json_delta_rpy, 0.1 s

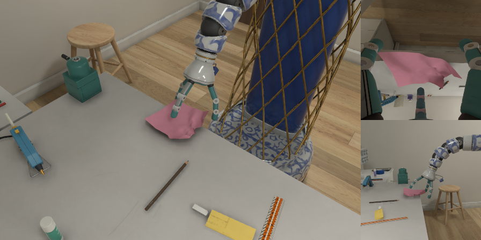R 593 -33 19, 44 3 -90, 40 89 22, 142, tips 0 -79 147, 69 40 147, -69 39 147. Camera 1129 370 618, -56 -46 -69, -64 77 1

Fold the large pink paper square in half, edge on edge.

{"arm": {"position": {"x": 2.9, "y": -0.1, "z": -4.9}}}
